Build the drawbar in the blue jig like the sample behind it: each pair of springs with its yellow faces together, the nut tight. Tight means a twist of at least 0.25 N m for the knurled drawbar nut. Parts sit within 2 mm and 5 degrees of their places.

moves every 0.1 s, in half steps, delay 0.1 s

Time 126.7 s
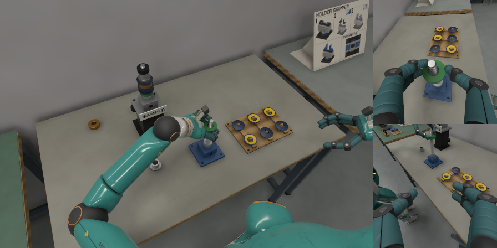C552 R616655363417555514517500599068t500457645i512542647m488542647e679670298 L523664375559560554557516420036t500528645i512480645m488469647e441656292

L498566500
L498568500
L498562501
L498548500
L498530500t500493498m500510498
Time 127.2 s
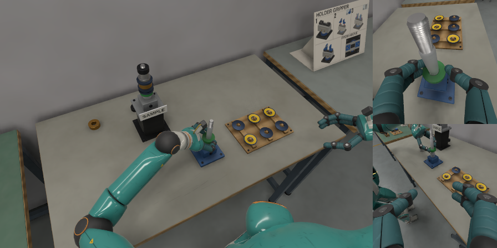C552 R616655363417555514517500599068t500457645i512542647m488542647e679670298 L523681375559560553557515419036t500528645i512480645m488469647e443665288

L498514501t500498499m500504499
Lt500501500i500499500m500499500
Lt500502500i500498500m500497500
Lt500502500i500496500m500496500
Lt500503500i500495500m500495500
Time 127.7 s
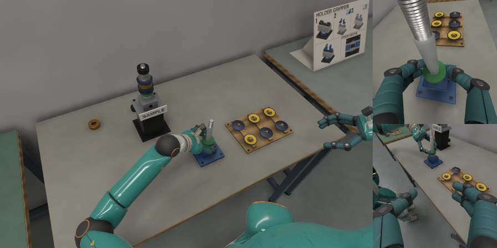C552 R616655363417555514517500599068t500457645i512542647m488542647e679670298 L523684375559560554557516420040t500531646i512479645m488468647e444667286

Lt500508500i500487501m500493500
Li500487502m500497500
Lt500505500
Li500494501
hold
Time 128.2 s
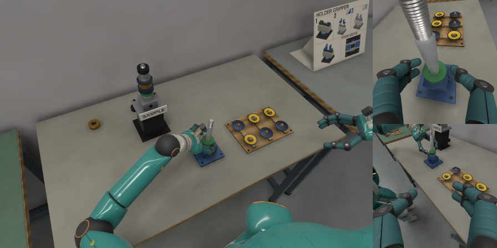C552 R616655363417555514517500599068t500457645i512542647m488542647e679670298 L523684375559560554557516420057t500538646i512465647m488462647e443667286

hold
R488508505 L490496489
R474520512502504499500 L478490478
R452536521503506497500 L457484463500498500500
R435550530505508495500 L439480453500496498500t500502500i500497500m500499500
R426556534505508495500 L422488465501486496500
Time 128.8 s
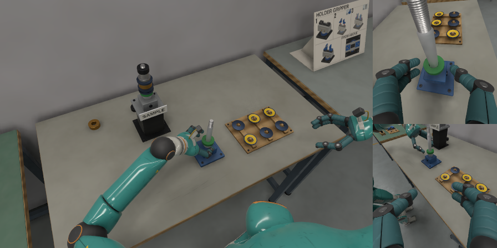C552 R611659366418555517519499598068t500457645i512542647m488542647e677672299 L517682371558560554558516420058t500538646i512464647m488462647e439665281

R424558535505508495500 L412496483501474494500i500498500
R423560537505510495500 L409504495499468494500
R423560537507510496500 L407506501499466494500
R423560537508510494500e451532523 L409506503499466494500
R423560537506510493500e447534524 L409508503499466494500
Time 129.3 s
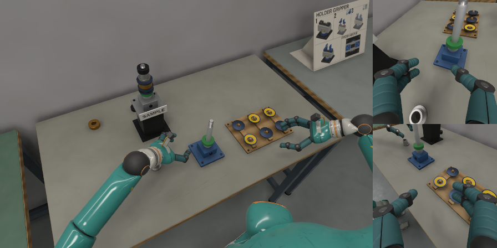C552 R590675376423558526527493596068t500457645i512542647m488542647e668679305 L493681366547558567576513436061t500540646i512461647m488462647e429663264

R424558535505510495500 L409508503499466494500
R431556533505510495500 L409508503499466494500e496508458
R449540525 L409506503501466494500
R466526514502504499500 L409508503501466494500
R484514506 L409508503499466494500
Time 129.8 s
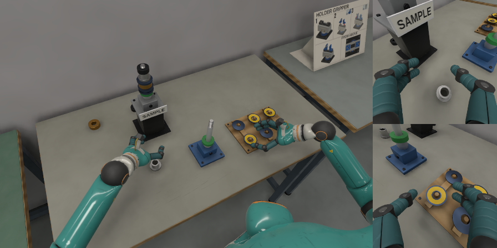C552 R571690385428560534533487593068t500457645i512542647m488542647e655687311 L468683367527555579593507463061t500540646i512461647m488462647e427664252

L409506503499466494500
L413506504499466494500
L419506503501470494500
L440504502501478496500
L463502501500484498500
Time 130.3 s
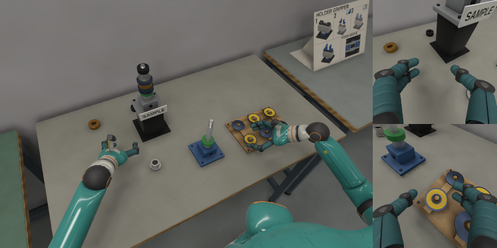C552 R569691386428560536534486593068t500457645i512542647m488542647e653688311 L443685368505554584600501494061t500540646i512461647m488462647e427665246

L481502502
hold
hold
hold
hold
R501514504
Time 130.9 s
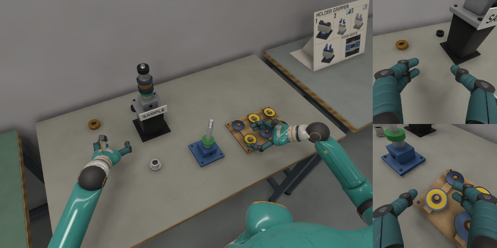C552 R569691386428560535534486593068t500457645i512542647m488542647e653688311 L437685368499554584600500501061t500540646i512461647m488462647e428666246

R503526507
R501530504
R500528502
R500518500
hold
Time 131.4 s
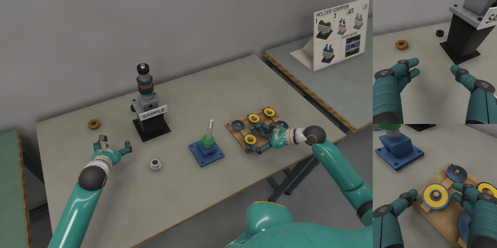C552 R569698387428560535534486593068t500457645i512542647m488542647e653689310 L437685368499554584600500501061t500540646i512461647m488462647e428666246

hold
Rt500504500i500496500m500496500
Rt500512500i500488500m500488500
Rt500512500i500488500m500488500
Rt500512500i500488500m500488500
Rt500501500i500499500m500499500
